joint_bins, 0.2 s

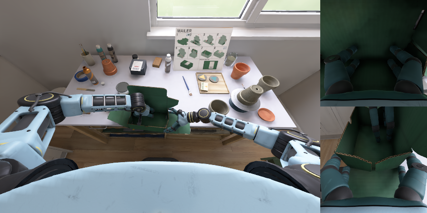R joints 31 50 -75 98 119 -29 3, 379 -40 783, 9 86 -50, 100 -10 0, 112, tips 19 -75 126, 19 75 126, -19 68 129, -19 -67 130. L joints 64 37 -100 105 -130 68 163, 428 103 771, 22 -2 -98, 10 100 0, 70, tips 18 43 131, 19 -43 131, -19 -43 131, -19 43 131. Torso joints 711. Base. Head 1 59. Camera 117 -1 1395, 51 1 -86, 1 -100 0

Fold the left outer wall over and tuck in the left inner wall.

127 127 129 125 130 126 125 255 128 127 128 128 128 128 128 130 127 128 127 128 128 128 128 128 128 128 128 157 129 129 128 128 128 128 128 128 128 128 128 128 128 128 128 128 128 128
